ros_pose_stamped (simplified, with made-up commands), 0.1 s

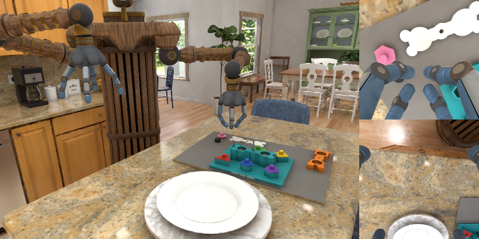R 569 -146 352, 0 0 -100, 0 100 0, 195, tips 0 -110 179, 109 0 179, 0 109 179, -109 0 179. L 444 501 117, 1 1 -100, 37 93 1, 28, tips 0 24 179, 23 0 179, 1 -23 179, -23 0 179. Base. Camera 1589 2 543, -93 18 -31, 20 98 -3
right_pose: {position: {x: 0.5692, y: -0.1456, z: 0.3523}, orientation: {x: 0.000, y: -1.000, z: 0.001, w: 0.001}}
right_gripper: {position: 0.1954}
right_thumb: {thumb_x: 0.0000, thumb_y: -0.1096, thumb_z: 0.1789}
right_index: {index_x: 0.1094, index_y: 0.0000, index_z: 0.1790}
right_middle: {middle_x: 0.0000, middle_y: 0.1094, middle_z: 0.1790}
right_ring: {ring_x: -0.1094, ring_y: 0.0000, ring_z: 0.1790}
left_pose: {position: {x: 0.4441, y: 0.5010, z: 0.1167}, orientation: {x: 0.189, y: 0.982, z: 0.004, w: 0.003}}
left_gripper: {position: 0.0277}
left_thumb: {thumb_x: 0.0000, thumb_y: 0.0239, thumb_z: 0.1792}
left_index: {index_x: 0.0235, index_y: 0.0000, index_z: 0.1791}
left_middle: {middle_x: 0.0006, middle_y: -0.0234, middle_z: 0.1792}
left_ring: {ring_x: -0.0234, ring_y: 0.0002, ring_z: 0.1787}
base: {forward: 0.0000, left: 0.0000, turn_left: 0.000}

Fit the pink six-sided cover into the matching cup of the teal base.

right_pose: {position: {x: 0.5694, y: -0.1458, z: 0.3521}, orientation: {x: 0.000, y: -1.000, z: 0.001, w: 0.002}}
left_pose: {position: {x: 0.3988, y: 0.4909, z: 0.1101}, orientation: {x: 0.167, y: 0.986, z: -0.002, w: -0.001}}
left_gripper: {position: 0.0274}
left_thumb: {thumb_x: 0.0000, thumb_y: 0.0243, thumb_z: 0.1791}
left_index: {index_x: 0.0236, index_y: 0.0000, index_z: 0.1791}
left_middle: {middle_x: 0.0006, middle_y: -0.0235, middle_z: 0.1792}
left_ring: {ring_x: -0.0233, ring_y: 0.0002, ring_z: 0.1787}
base: {forward: -0.0002, left: 0.0000, turn_left: 0.000}
